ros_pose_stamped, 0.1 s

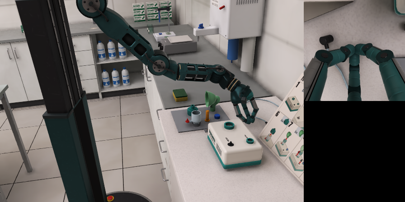R 684 13 39, 35 -20 -91, -79 46 -41, 0, tips 0 -7 153, 8 5 154, -7 4 154. Base. Camera 418 -1030 682, -13 88 -46, 99 11 -7
pose: {position: {x: 0.6835, y: 0.0130, z: 0.0389}, orientation: {x: -0.487, y: 0.849, z: -0.180, w: 0.103}}
gripper: {position: 0.0001}
thumb: {thumb_x: 0.0000, thumb_y: -0.0074, thumb_z: 0.1535}
index: {index_x: 0.0078, index_y: 0.0045, index_z: 0.1537}
middle: {middle_x: -0.0075, middle_y: 0.0043, middle_z: 0.1541}
base: {forward: 0.0000, left: 0.0000, turn_left: 0.000}

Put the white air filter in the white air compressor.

pose: {position: {x: 0.6831, y: 0.0128, z: 0.0390}, orientation: {x: -0.487, y: 0.849, z: -0.179, w: 0.103}}
gripper: {position: 0.0000}
thumb: {thumb_x: 0.0000, thumb_y: -0.0019, thumb_z: 0.1504}
index: {index_x: 0.0023, index_y: 0.0015, index_z: 0.1496}
middle: {middle_x: -0.0010, middle_y: 0.0003, middle_z: 0.1500}
